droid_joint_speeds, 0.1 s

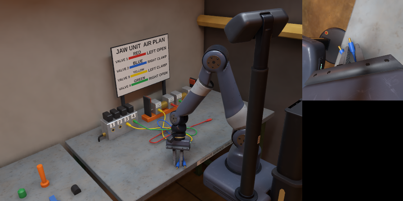R joints -31 28 119 31 40 -121, 276 214 15, -20 26 -94, 80 60 -1, 19. Torso joints 480. Base. Camera -505 933 868, 72 -54 -43, -63 -78 -7

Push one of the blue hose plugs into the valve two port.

[-0.01, 0.01, -0.01, 0.00, 0.00, 0.01, 0.83, 0.000, 0.000, 0.000, 0.00]
